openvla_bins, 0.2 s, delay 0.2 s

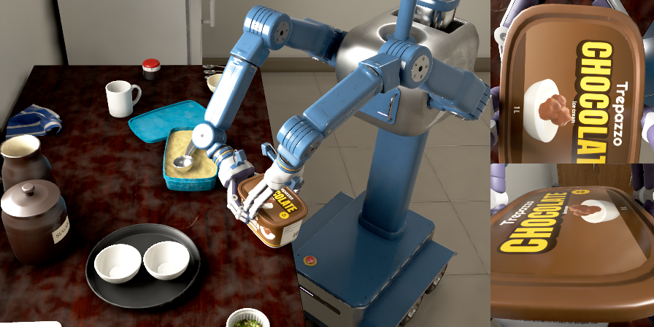R 42 105 1383, 57 74 -36, -78 36 -51, 92, tips 0 -58 146, 12 52 147, -12 50 147. L 66 87 1335, -19 60 78, 83 -33 45, 113, tips 0 65 147, 12 -65 147, -12 -64 147. Camera 1020, 3 -79 -61

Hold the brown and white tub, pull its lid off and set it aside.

128 128 128 128 128 128 155 128 128 128 128 128 128 128 128 128 128 124 126 128 128 128 198 128 128 128 128 128 128 128 128 128
